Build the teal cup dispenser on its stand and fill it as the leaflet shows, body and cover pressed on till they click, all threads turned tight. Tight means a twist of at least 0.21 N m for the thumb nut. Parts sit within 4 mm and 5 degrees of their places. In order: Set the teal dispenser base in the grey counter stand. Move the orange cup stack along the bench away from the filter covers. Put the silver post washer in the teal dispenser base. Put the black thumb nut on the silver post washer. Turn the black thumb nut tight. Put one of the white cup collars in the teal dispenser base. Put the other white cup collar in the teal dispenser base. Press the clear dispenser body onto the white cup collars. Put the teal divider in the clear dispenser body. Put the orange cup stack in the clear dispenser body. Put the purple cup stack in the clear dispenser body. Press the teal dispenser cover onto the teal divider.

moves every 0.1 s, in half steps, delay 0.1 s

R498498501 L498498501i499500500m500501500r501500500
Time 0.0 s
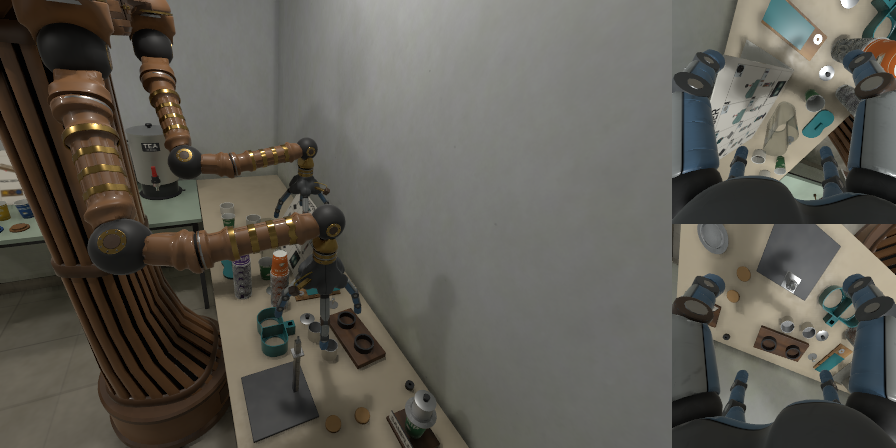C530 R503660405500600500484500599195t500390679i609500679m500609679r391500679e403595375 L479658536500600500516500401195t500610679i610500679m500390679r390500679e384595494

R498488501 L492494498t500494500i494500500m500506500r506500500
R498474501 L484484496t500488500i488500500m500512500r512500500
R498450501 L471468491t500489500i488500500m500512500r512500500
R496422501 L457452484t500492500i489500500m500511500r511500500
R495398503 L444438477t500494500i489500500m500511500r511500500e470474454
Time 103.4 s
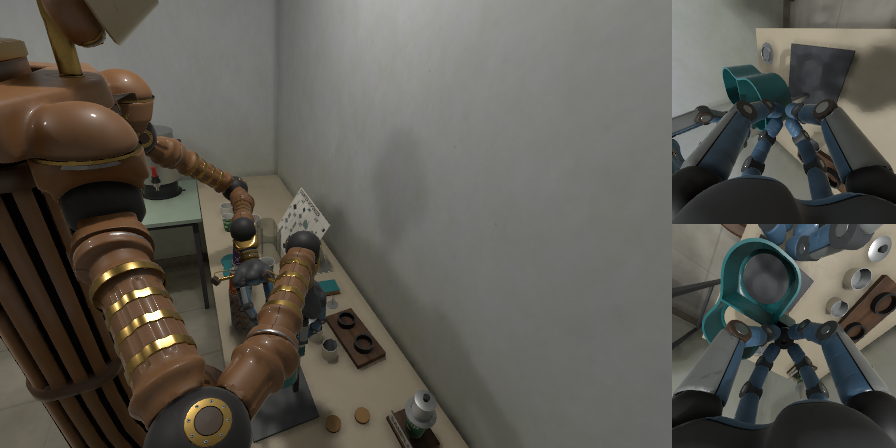C530 R490672394499600500596501527023t500479679i521500679m500522679r479500679e471597292 L463681412535567435415553509013t500516679i516500679m500484679r484500679e402644555

R499498502498596499500
R499498502500596500500e487546507
R499498502501598498500
R499498502501598498500
R499496502498600499500e489548512
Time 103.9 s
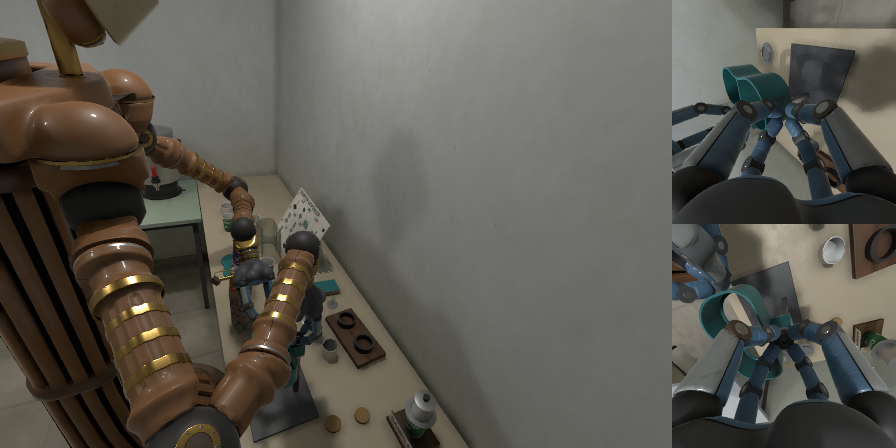C530 R490672394500600500580500439023t500479679i521500678m500522679r479500679e467610293 L463681412535567435415553509013t500516679i516500679m500484679r484500679e402644555

R499498502498578499500
R499498502498538499500
hold
hold
R499496502501494498500t500507496i491500495m500491495r511501494
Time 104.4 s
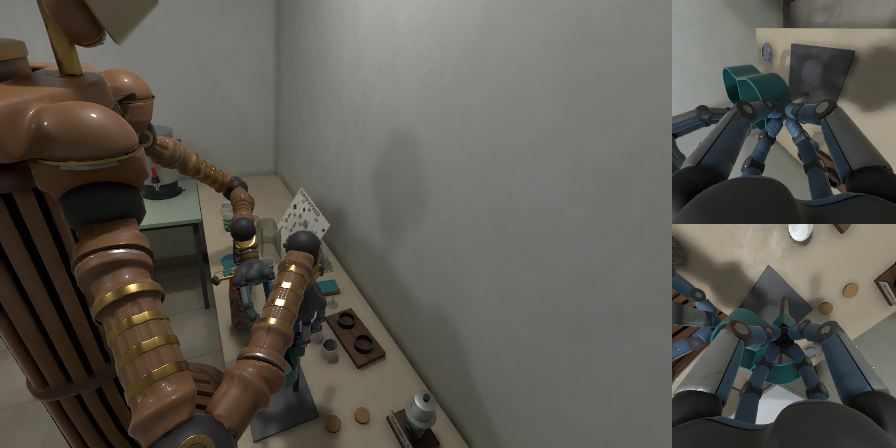C530 R490672394499600500536500407023t500479679i521500678m500522679r479500679e465618295 L463681412535567435415553509013t500516679i516500679m500484679r484500679e402644555

R499494502501488498500t500502499i497500499m500497499r504500499
R499494502500470500500t500499500i501500500m500501500r499500500
R497494501500450500500t500499500i501500500e513468493
R497494501500428500500t500498499i502500499m501502499r499501499
R497496501500410500500t500498500i503500500m501502500r499501500
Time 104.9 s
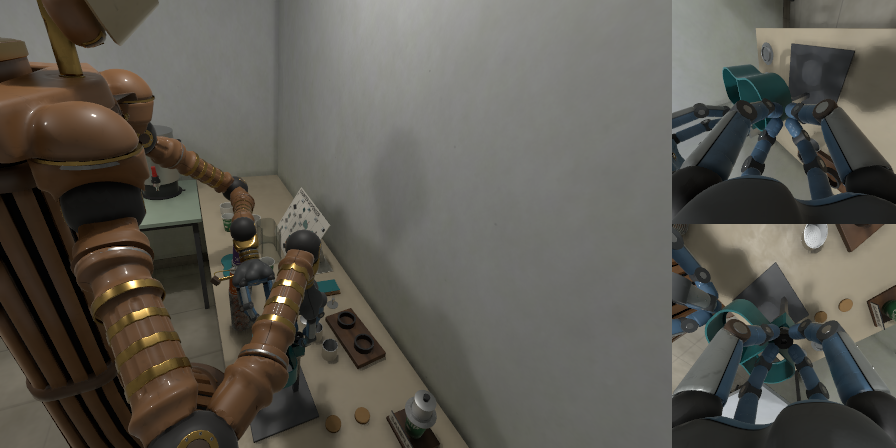C530 R491672394500600500561500421027t500477679i522501679m499524679r476499680e466614294 L463681412535567434415553509013t500516679i516500679m500484679r484500679e402644555

R497498501500404500500t500495500i505500500m501505500r495501499e516452491
R497498501500404500500m500503500
R497498501500404500500i503499500m500502500r497500499
R497498501502402501500e513456498
R497498501502402501500
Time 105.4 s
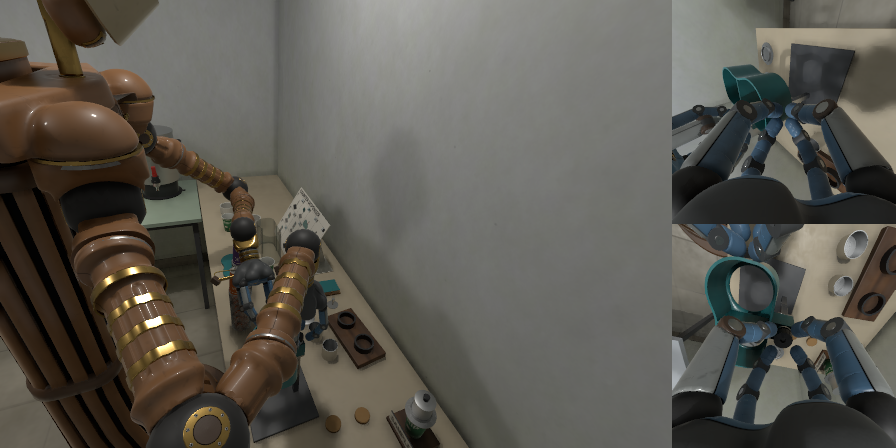C530 R491672394500600499600500500036t500472679i527500678m500528679r472500679e470602293 L463681412535567434415553509013t500516679i516500679m500484679r484500679e402644555

R497498501500404500500e515456501
R497498501500404500500
R497496501500404500500
R497496501500404500500e512458502
R497498501500402500500
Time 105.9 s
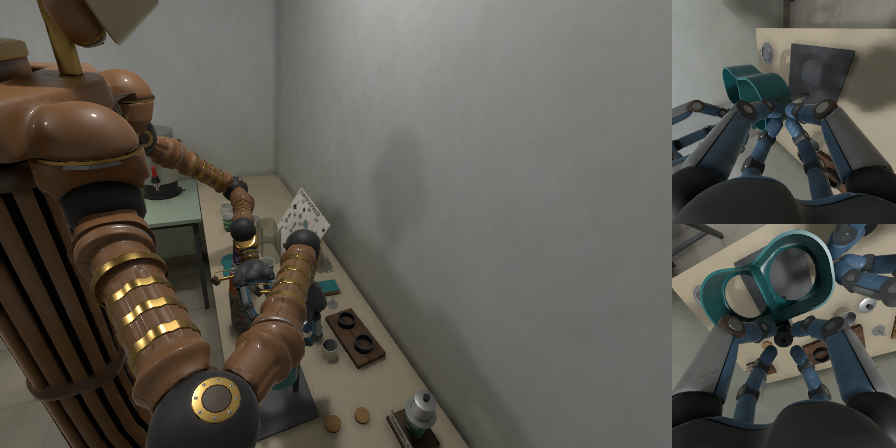C530 R491672394500600500560500580036t500472679i528500678m500528679r472500679e474590292 L463681412535567434415553509013t500516679i516500679m500484679r484500679e402644555

R497498501500402500500
R497498501500404500500e511464506
R496498500500404500500
R497498501500404500500
R497498501502404501500e510462507
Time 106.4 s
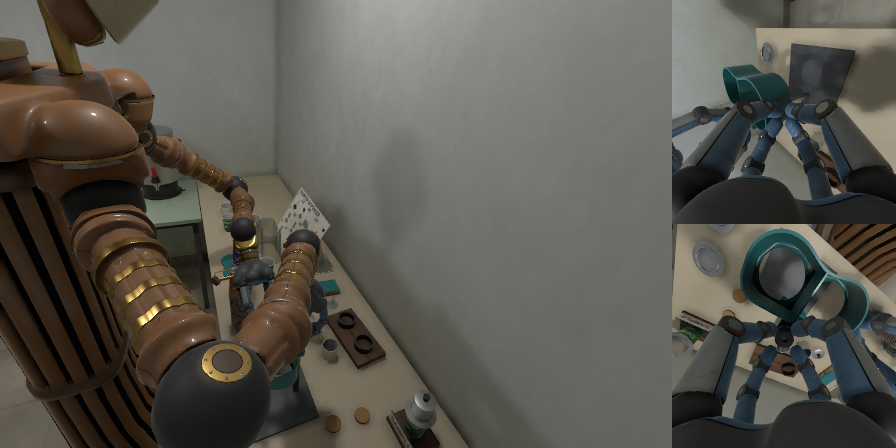C530 R491672394500600500473500596036t500472679i528500678m500528679r472500679e476579294 L463681412535567435415553509013t500516679i516500679m500484679r484500679e402644555

R497498501500404500500
R497498501500402500500
R497496501500402500500
R497498501500404500500e509468512
R496498503500404500500
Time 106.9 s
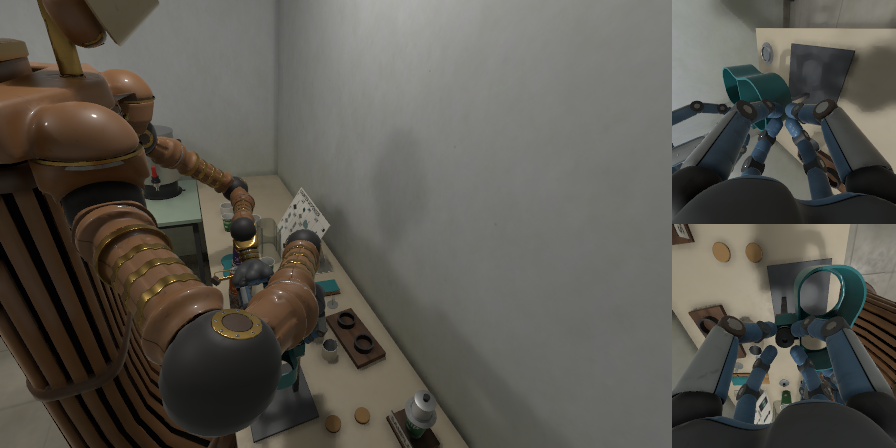C530 R491672394500600500407500536036t500472679i528500678m500528679r472500679e479570296 L463681412535567435415553509013t500516679i516500679m500484679r484500679e402645555

R497498501500404500500
R497498501500404500500e509468509
R497498501500404500500
R497498501500402500500
R497498501502402501500
